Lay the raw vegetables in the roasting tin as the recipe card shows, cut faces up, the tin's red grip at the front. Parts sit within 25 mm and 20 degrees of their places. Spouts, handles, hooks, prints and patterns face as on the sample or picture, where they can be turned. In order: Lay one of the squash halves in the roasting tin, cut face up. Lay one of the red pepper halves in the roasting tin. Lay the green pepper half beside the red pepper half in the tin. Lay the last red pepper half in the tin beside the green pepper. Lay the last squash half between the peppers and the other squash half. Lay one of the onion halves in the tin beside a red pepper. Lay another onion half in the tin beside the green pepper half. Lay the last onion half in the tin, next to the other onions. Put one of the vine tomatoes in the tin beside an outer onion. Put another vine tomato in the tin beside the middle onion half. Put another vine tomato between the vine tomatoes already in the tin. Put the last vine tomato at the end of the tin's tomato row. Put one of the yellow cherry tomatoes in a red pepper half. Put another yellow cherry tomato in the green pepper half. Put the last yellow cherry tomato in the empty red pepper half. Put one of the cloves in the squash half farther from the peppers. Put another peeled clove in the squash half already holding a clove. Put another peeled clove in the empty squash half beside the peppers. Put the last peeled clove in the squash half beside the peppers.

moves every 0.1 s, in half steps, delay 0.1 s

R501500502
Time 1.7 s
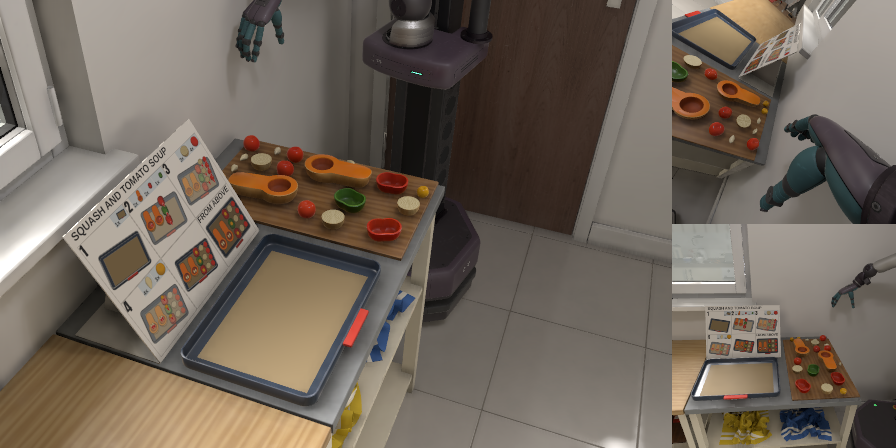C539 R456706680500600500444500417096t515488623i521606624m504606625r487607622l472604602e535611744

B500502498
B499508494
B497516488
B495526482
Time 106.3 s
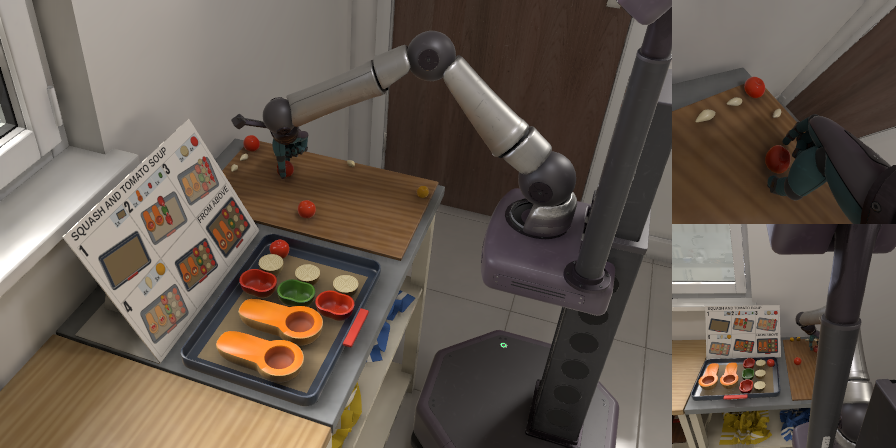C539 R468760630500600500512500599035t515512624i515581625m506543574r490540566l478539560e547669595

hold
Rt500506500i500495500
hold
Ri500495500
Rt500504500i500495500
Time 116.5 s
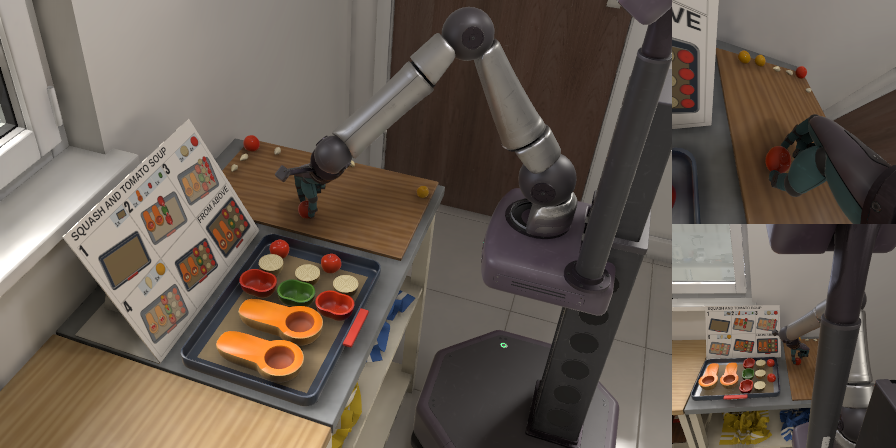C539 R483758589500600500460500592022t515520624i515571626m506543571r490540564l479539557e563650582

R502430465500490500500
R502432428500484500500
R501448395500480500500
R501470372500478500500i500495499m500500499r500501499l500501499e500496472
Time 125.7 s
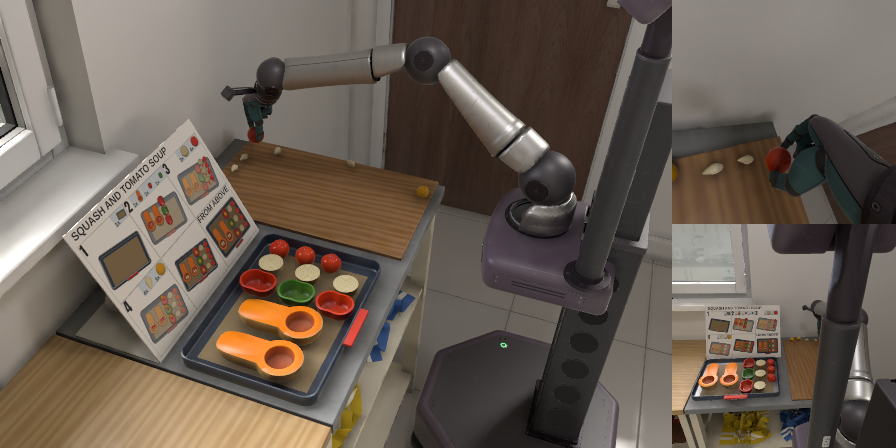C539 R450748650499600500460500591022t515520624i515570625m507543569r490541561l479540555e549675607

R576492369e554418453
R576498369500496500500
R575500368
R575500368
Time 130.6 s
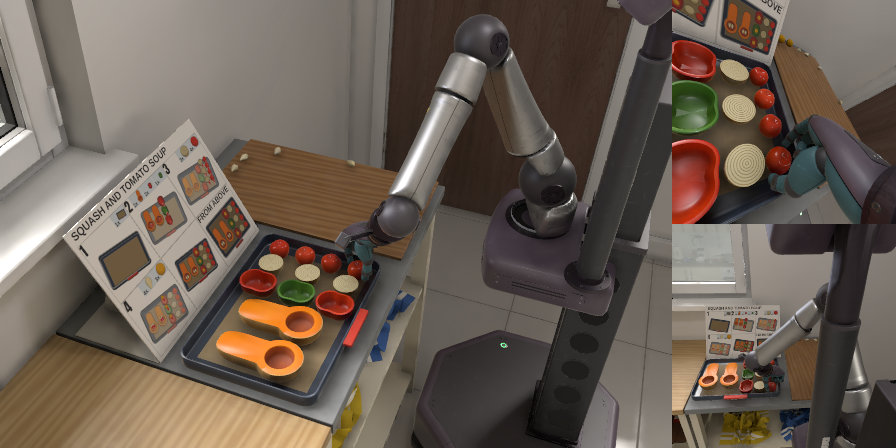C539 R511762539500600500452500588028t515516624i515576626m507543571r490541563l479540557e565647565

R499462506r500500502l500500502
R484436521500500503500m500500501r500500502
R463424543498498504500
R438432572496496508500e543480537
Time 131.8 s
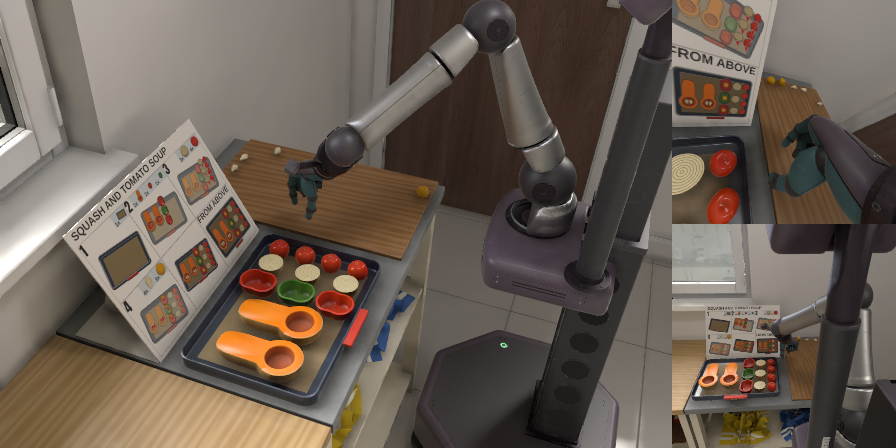C539 R479747574491599494446501584028t515517624i515576626m507543574r491540566l478540559e569646580

R398498615495494509500e456544560
R397500614495492509500e453552562
R397500617493492511500e453560565
R397500617493494511500e451570566
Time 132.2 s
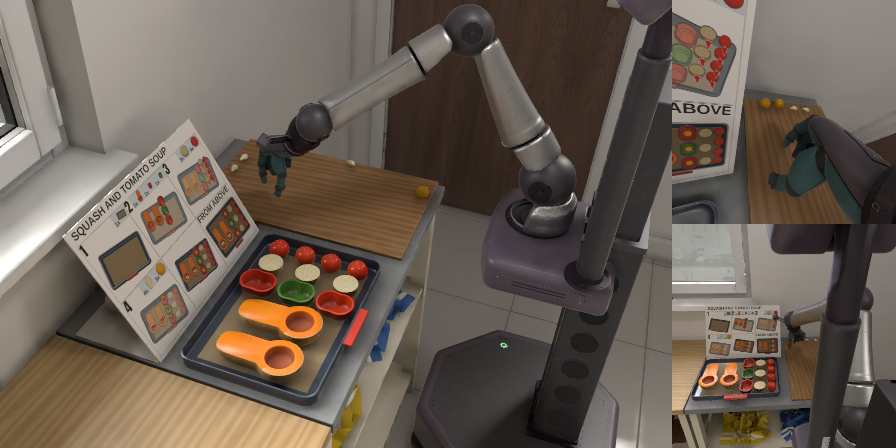C539 R461747594487599490443501582028t515517624i515576626m507543574r491540566l478540559e562653590

R397500614493494511500e450580568
R402502607495494509500e449586563
R410506598496494508500e451588554
R432510577496496508500e459576539
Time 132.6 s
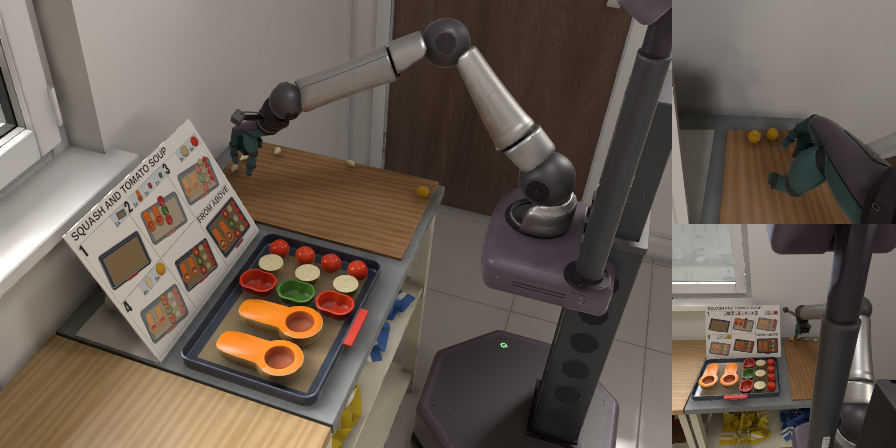C539 R443747614483598486440501580028t515517624i515576626m507543574r491540566l478540559e554666602

R452512552e469560526
R476510528e482536513
hold
hold
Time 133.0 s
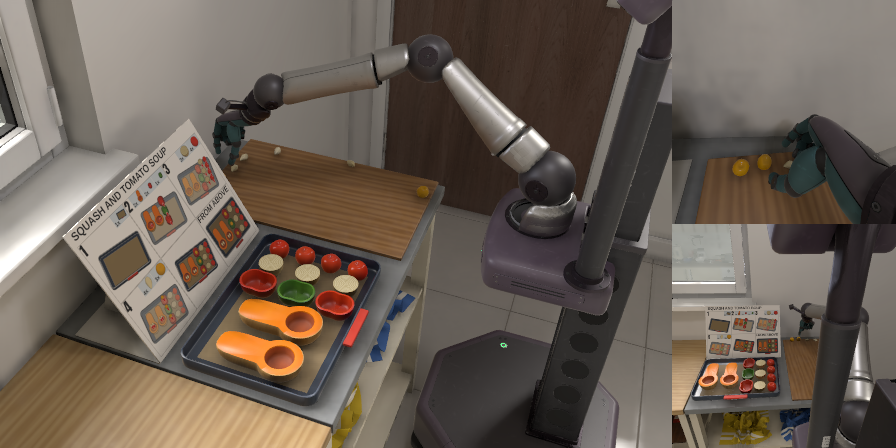C539 R433749625480597484438500579028t515517624i515576626m507543574r491540566l478540559e548677608

hold
R502498499
hold
R502498499
R500498497
hold
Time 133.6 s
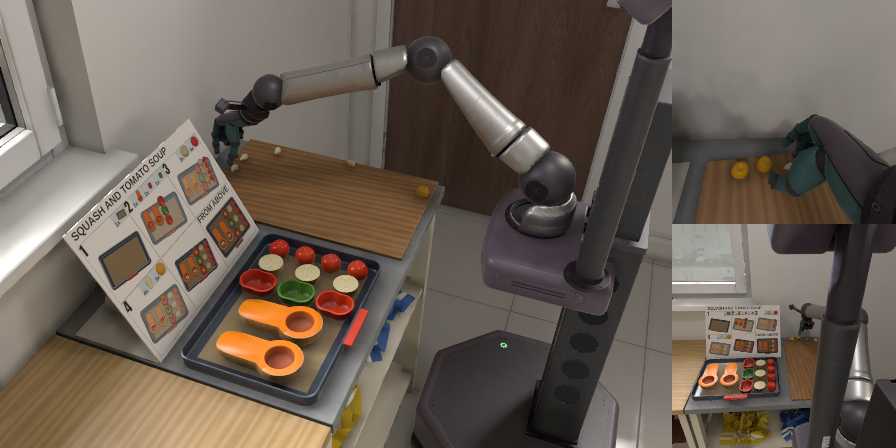C539 R432749625480597484438500579028t515517624i515576626m507543574r491540566l478540559e548677607

hold
R503498500
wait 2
R500514497t500503500i500497500
R495532494t500509499i501491499m500500499r499500499l501500499
R492550491500498500500t500504500i500496500m500501500r499500500l500499500
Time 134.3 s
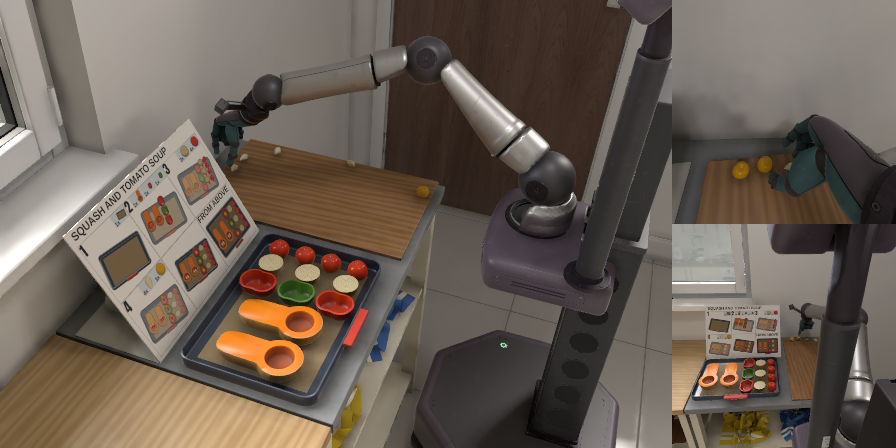C539 R432749625480597484438500579027t515517624i515576626m507543574r491540566l478540559e548677607

R490554490t500501500i500501500
R492550491t500497500r500500501
R494538492i500502500
R497522497
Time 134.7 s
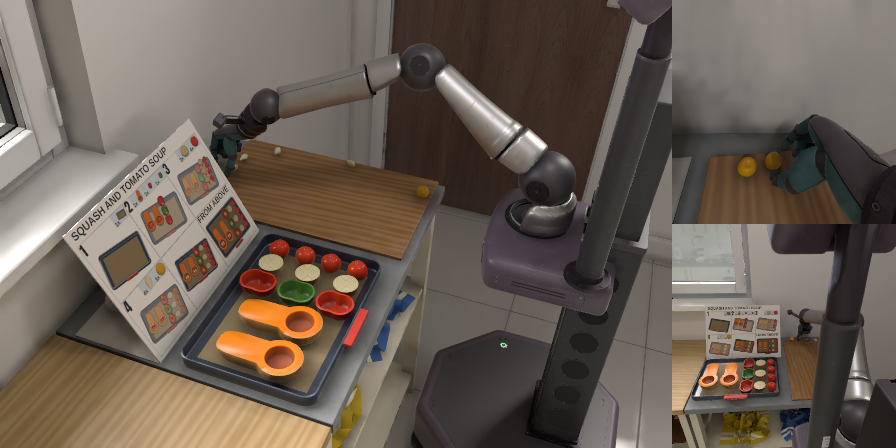C539 R430758623480597484438500578023t515521624i515573625m507544574r490540566l478539559e544681607

hold
R502500499
hold
hold
Rt500505500i500495500
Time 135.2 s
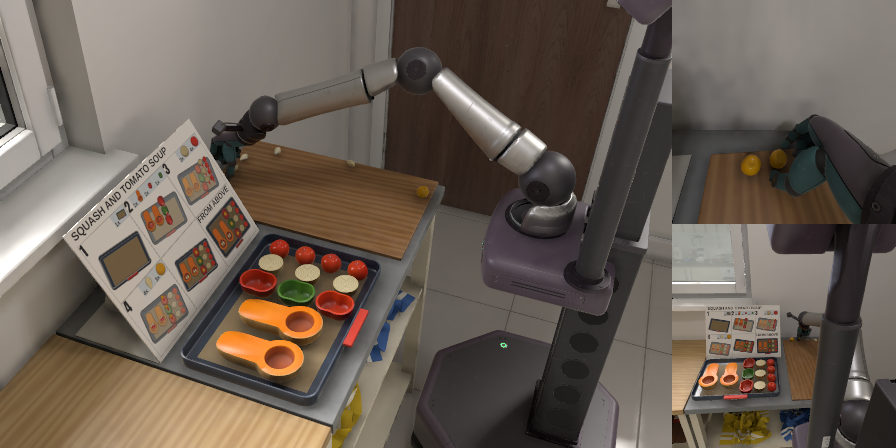C539 R429761623480597484438500578024t515520624i515574625m507544574r490540566l478539559e543683606

hold
Ri500495500
Rt500504500i500495500
Rt500503500i500495500
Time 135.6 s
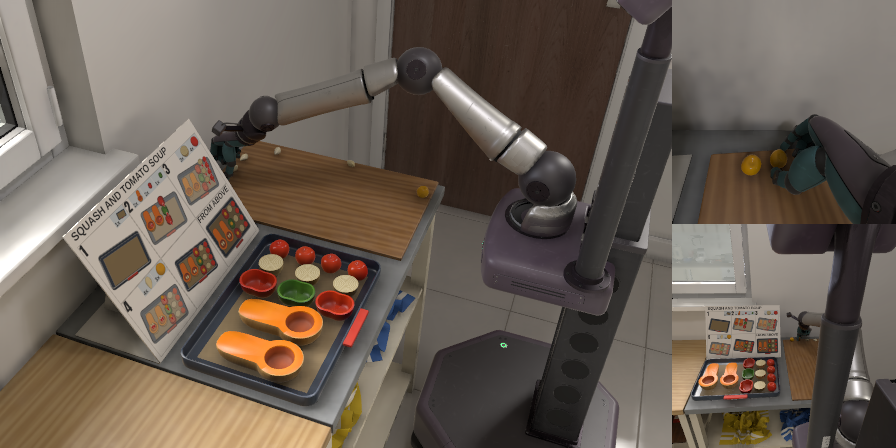C539 R429761623480597484438500578017t515524624i515569625m507544574r490540566l478539559e543683606

Rt500503500i500495500
Rt500503500i500494500
Rt500501500i500498500
Rt500502500i500497499m500500499r500500499l501501499
Rm500500498r500501498l501501498
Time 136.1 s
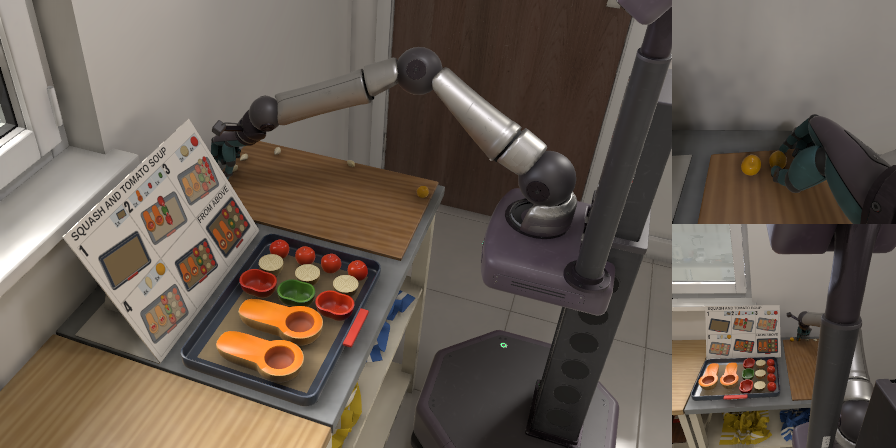C539 R429761623480597484438500578013t515526624i515564626m507544574r490540566l478539559e543683606

R503490500t500505499i500495499m500500497r500500497
R503476500r500500498
R514454491
R533434478500496500500
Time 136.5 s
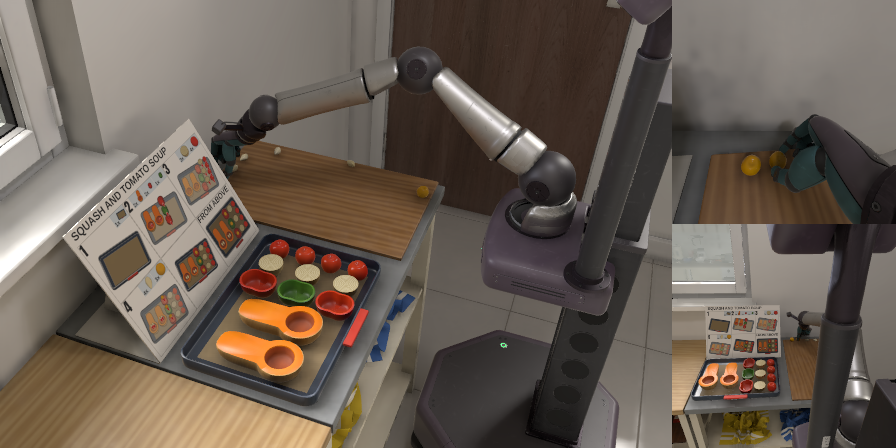C539 R430759623480597484438500578012t515527624i515564626m507544571r490540564l479540557e544681606

R561430457500490500500e558424501
R587440436500486500500e576408497
R602462416500484500500e579408486
R604480400500482500500
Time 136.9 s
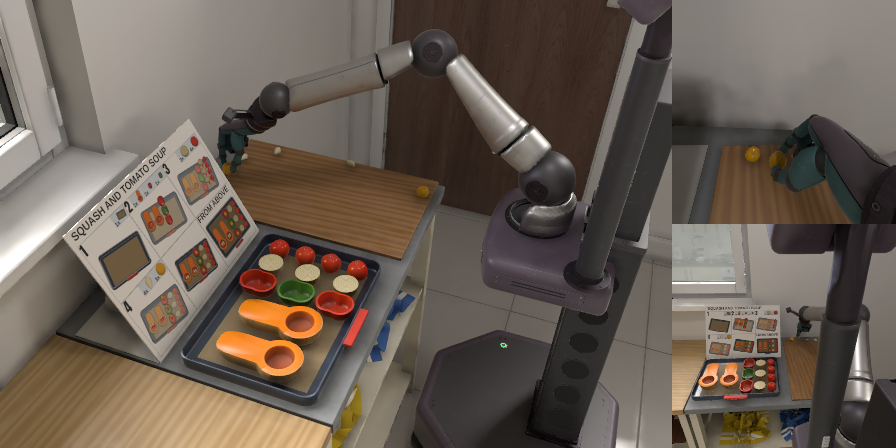C539 R440749615480597483434500575012t515527624i515563626m507544571r490540564l479540557e556666605

R600492391499482498500
R590498383499482498500
R580498377499482498500
R568500369500482500500e532456450
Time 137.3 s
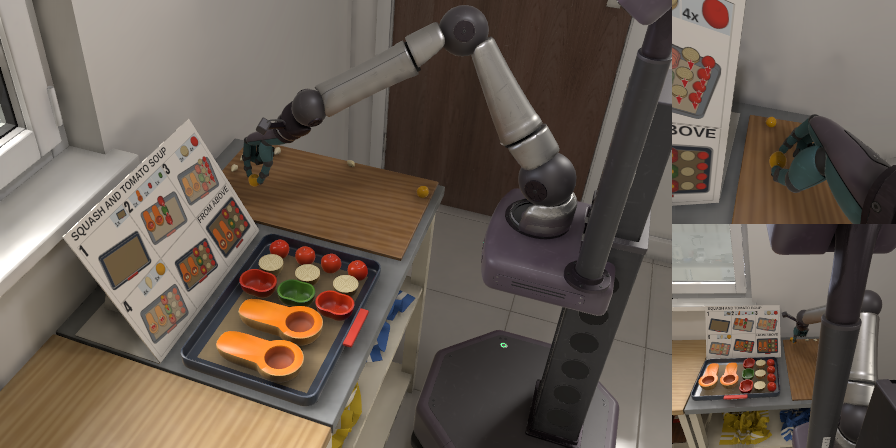C539 R456747596482597481426499567012t515527624i515563626m507544571r490540564l479540557e566653596

R554498364500480500500e520468452
R539500359500480500500e507478455
R525498357499480498500
R512500355499482498500
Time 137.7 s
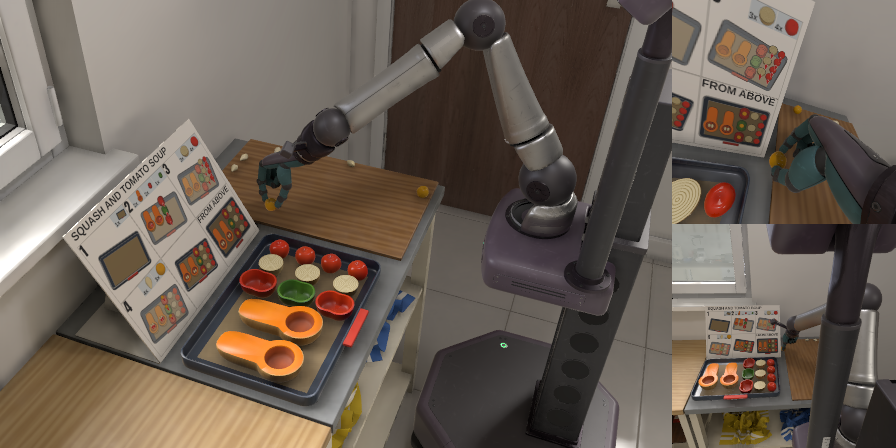C539 R464747575484597480420499560012t515527624i515563626m507544571r490540564l479540557e568649590

R499500355499482498500
R487502355500482500500e455518462
R477508363500484500500e445528465
R471514374498486501500
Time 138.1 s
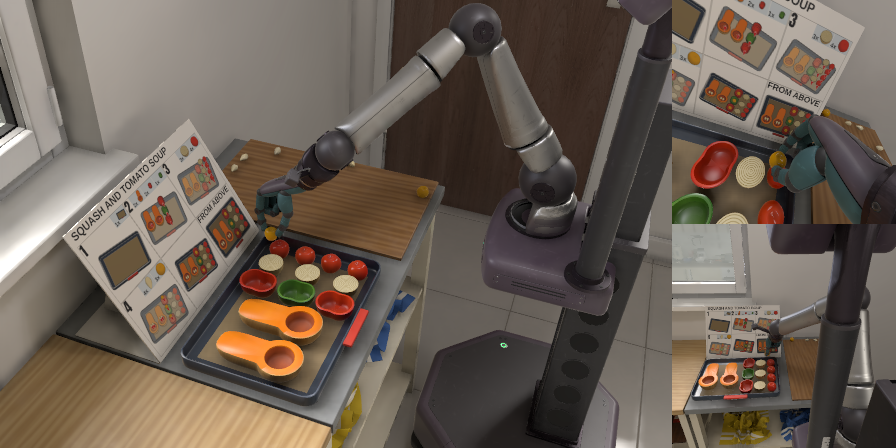C539 R465747550487597478414500551012t515527624i515563626m507544571r490540564l479540557e564649582

R474522400498488501500
R481526430498490501500
R491524464
R496514485
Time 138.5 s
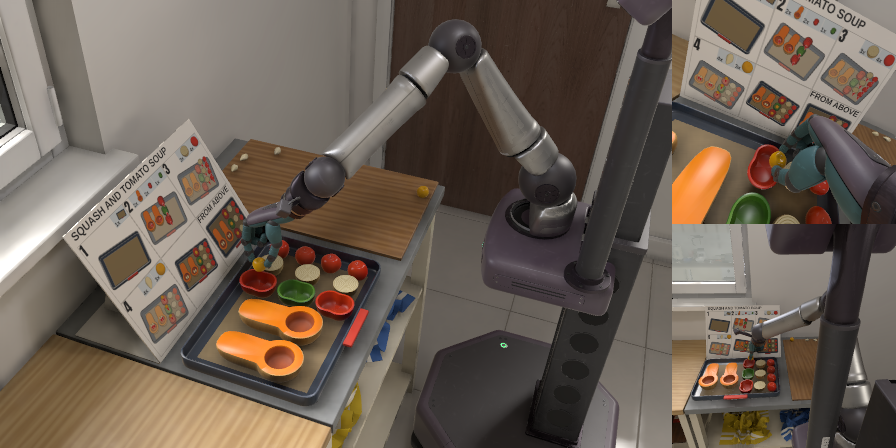C539 R460751530489597477410500543012t515527624i515563626m507544571r490540564l479540557e553656576

hold
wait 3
R503498500
R503504500500496500500
R504516502500492500500
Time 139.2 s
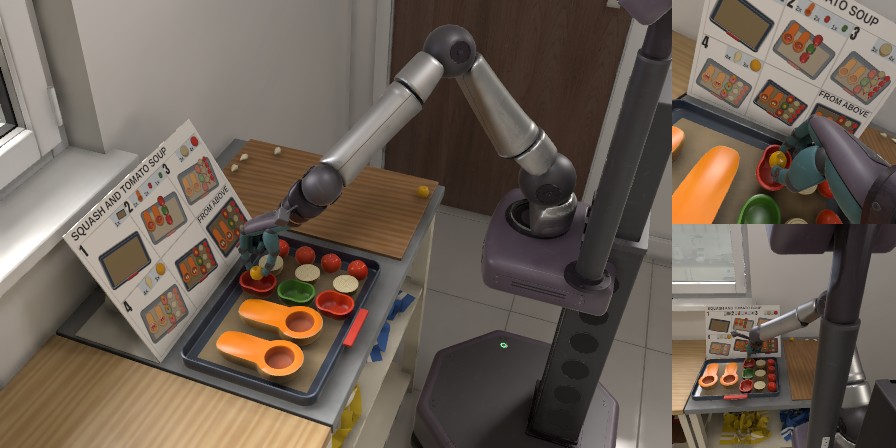C539 R459753529489596476410500543012t515527624i515563626m507544571r490540564l479540557e553656575

R504528502500490500500
R503536503
R503534500500496500500
R503530500
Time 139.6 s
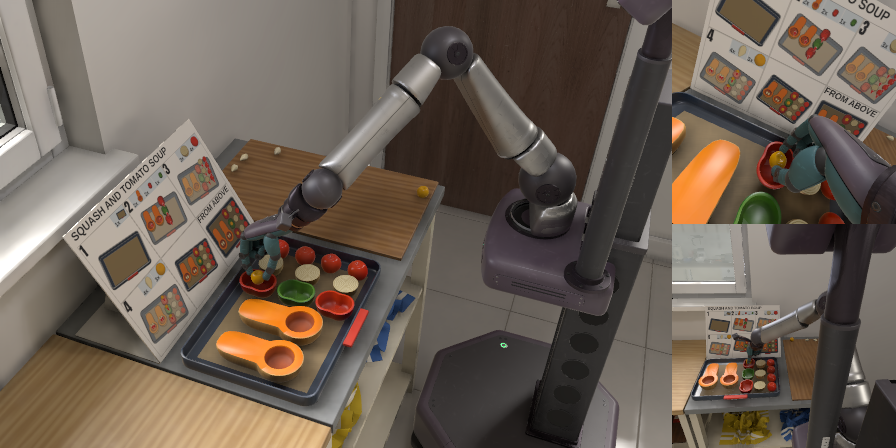C539 R459758529490597476408500539012t515527624i515563626m507544571r490540564l479540557e551658575

R503518500
hold
hold
hold
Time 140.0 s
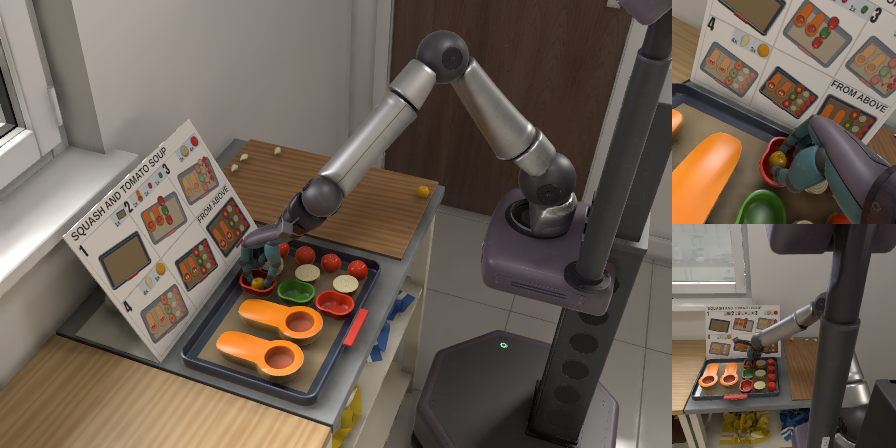C539 R460761529490597476407500538012t515527624i515563626m507544571r490540564l479540557e550659574

hold
hold
R503500503
hold
hold
R503498503
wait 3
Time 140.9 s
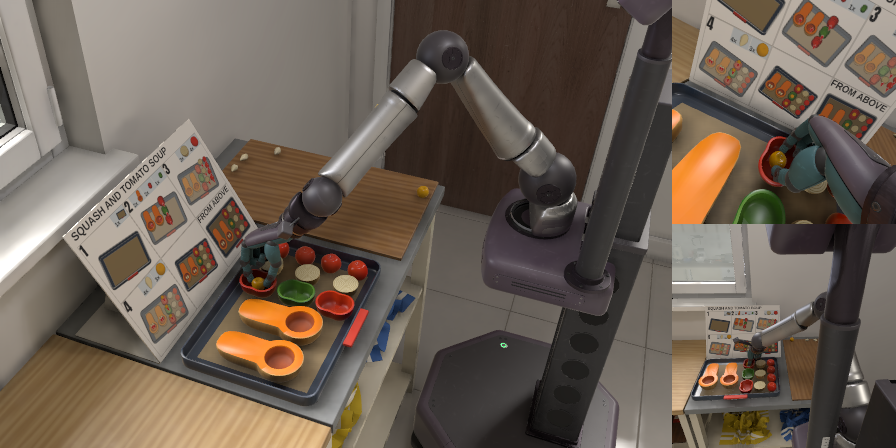C539 R460761529490597476408500538012t515527624i515563626m507544571r490540564l479540557e550659575

Rt500502500i500498500
Rt500499500i500499500
Rt500498500i500502500
Rt500496500i500504500
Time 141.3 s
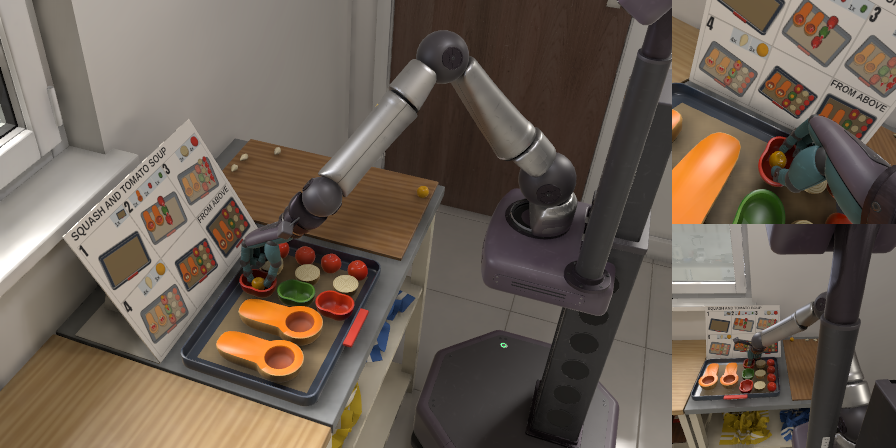C539 R460761529490597476408500538013t515526625i515564626m507544571r490540564l479540557e550659575

hold
Rt500498500i500505500
Rt500501500m500500501r500500501l500500501
hold
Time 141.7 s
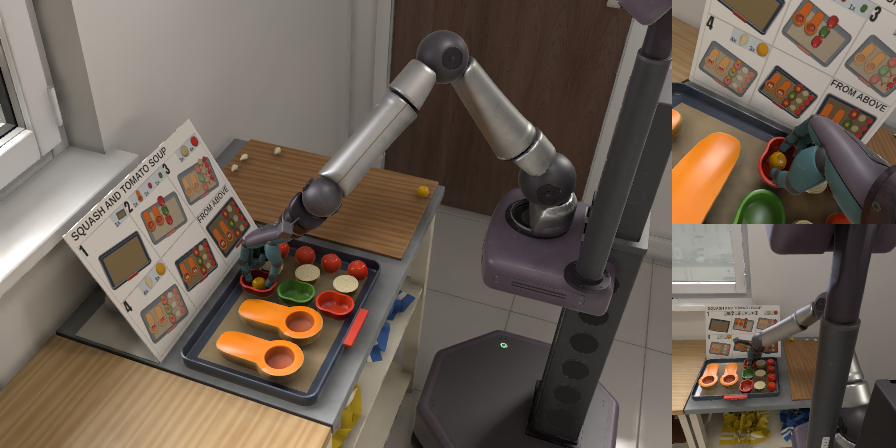C539 R460761529490597476408500538018t515523624i515568626m507544571r490540564l479540557e550659575

R501490502
R503472503e507494512
R504450517503498500500m500500501e520486525
R504428543504496499500i500499500r500500501l500500501
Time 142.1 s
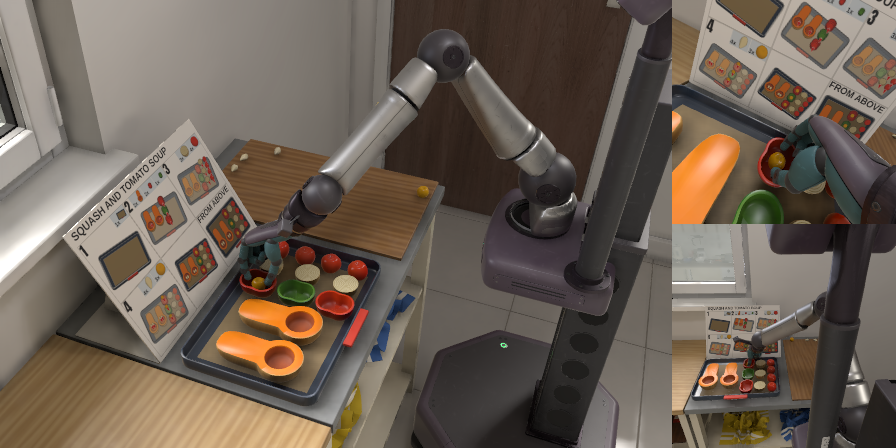C539 R460759529490597476408500538017t515525624i515570626m507544572r490540565l479540558e550659575

R505428581506492498500m499500502
R506444617507490496500r500500501
R508468641510488497500
R509484651510488497500i500500499m500500501e541500583
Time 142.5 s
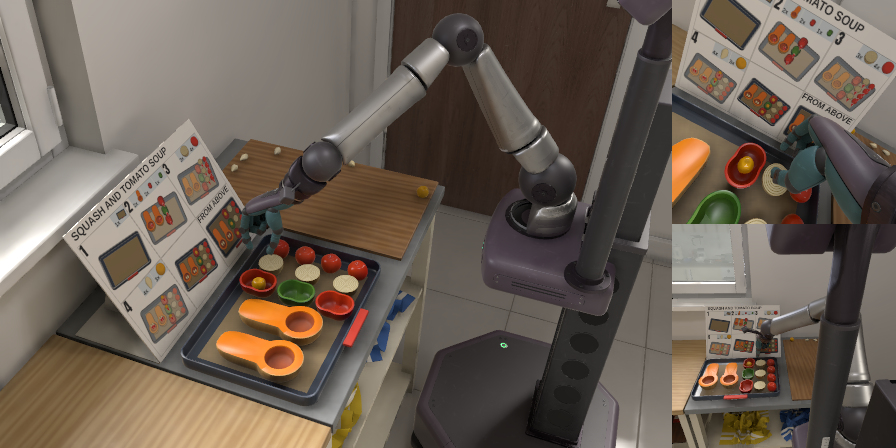C539 R460748547493598480406500533017t515525624i515569626m506544574r490540566l478540559e560654587

R508494654510488497500e537510589
R507498655510490497500e536518590
R501498655510488497500
R491498653510488497500
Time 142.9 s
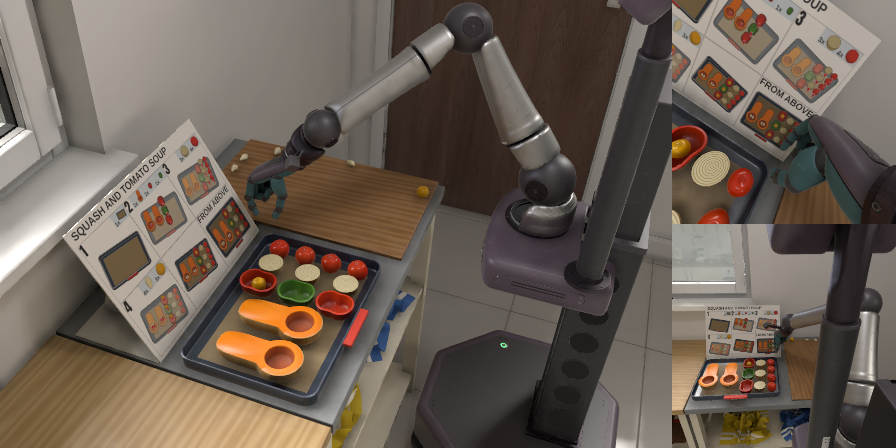C539 R461747574496599486404500527017t515525624i515569625m506544574r490540566l478540559e566656601

R472498648510488497500
R450498640512488498500
R420498623512488498500e459586563
R393498599512488498500e429600540
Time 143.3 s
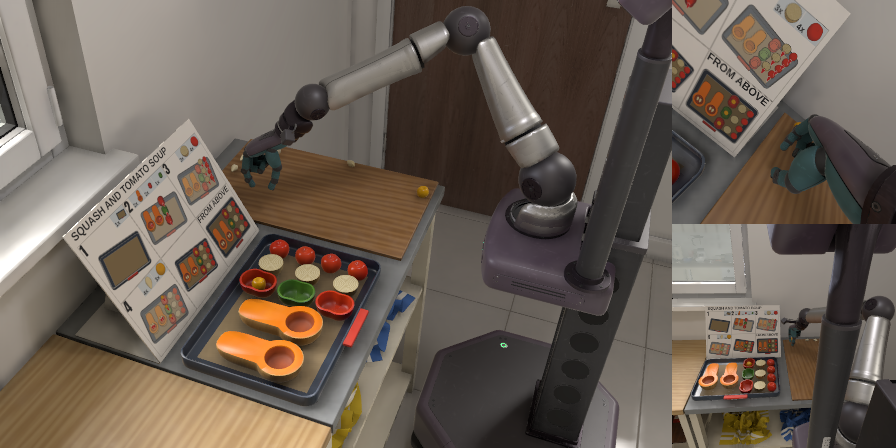C539 R454747599499600492402500520017t515525624i515569625m506544574r490540566l478540559e565666615

R375500572510488500500e407608513
R370502550510490500500e395608483
R389506535510492500500
R417510522508494501500
